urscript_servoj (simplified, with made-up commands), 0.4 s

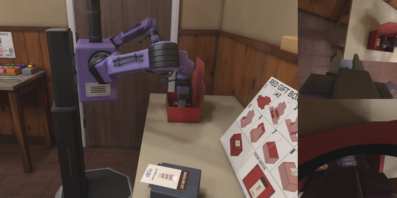R joints 118 53 57 121 -55 -87 103, 429 -192 819, 0 0 -100, -27 -96 0, 47. L joints 85 76 122 121 -41 -102 65, 449 234 1004, 27 -40 -87, -29 -90 32, 34. Torso joints 625. Base. Camera 27 -1164 1245, 23 91 -34, 97 -24 2
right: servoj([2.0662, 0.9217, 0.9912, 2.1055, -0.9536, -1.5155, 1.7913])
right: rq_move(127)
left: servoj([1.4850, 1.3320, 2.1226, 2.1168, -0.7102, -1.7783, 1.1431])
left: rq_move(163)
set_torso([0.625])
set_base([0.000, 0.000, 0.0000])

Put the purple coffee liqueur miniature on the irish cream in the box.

right: servoj([2.0313, 0.8283, 1.0088, 1.9804, -0.9239, -1.5068, 1.7230])
right: rq_move(153)
left: servoj([1.4892, 1.3053, 2.1065, 2.0508, -0.7327, -1.7873, 1.1315])
set_base([-0.020, 0.000, -0.0358])
